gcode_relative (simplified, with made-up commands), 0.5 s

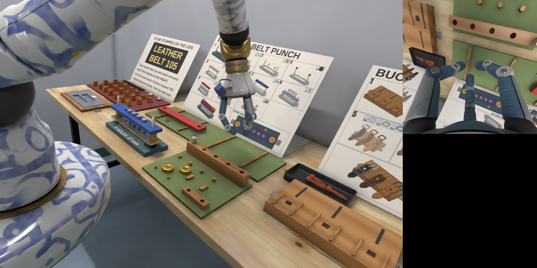R 552 -103 111, 1 -29 -96, 34 90 -27, 23, tips 0 -19 146, 17 10 147, -17 10 147. Base. Camera 29 -448 386, 66 61 -44, 72 -69 10

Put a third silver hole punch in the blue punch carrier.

G91 G1 X-55.9 Y91.8 Z-3.5 A14.7 B-0.1 C-8.6 S23.4
